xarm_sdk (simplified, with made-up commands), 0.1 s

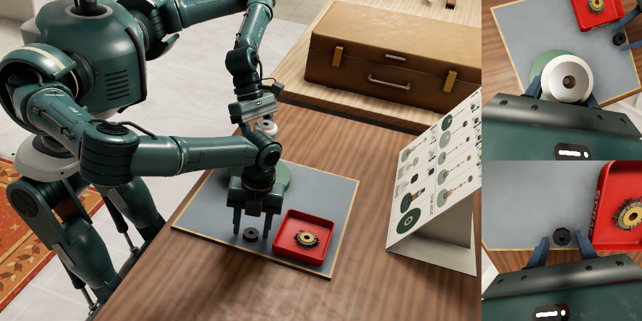R 501 -162 894, 0 0 -100, 98 20 0, 52. L 451 51 966, 43 -25 -87, -52 -85 -1, 55. Base. Camera 689 -942 1636, -23 79 -57, 94 34 8
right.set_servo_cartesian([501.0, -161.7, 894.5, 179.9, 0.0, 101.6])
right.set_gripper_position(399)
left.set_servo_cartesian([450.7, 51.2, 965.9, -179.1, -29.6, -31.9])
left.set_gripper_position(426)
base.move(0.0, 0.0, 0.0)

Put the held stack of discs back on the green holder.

right.set_servo_cartesian([501.0, -161.7, 891.1, 179.9, 0.0, 101.6])
right.set_gripper_position(375)
left.set_servo_cartesian([450.2, 51.1, 950.7, -179.2, -30.0, -31.9])
left.set_gripper_position(349)
base.move(-0.2, -0.2, 0.0)
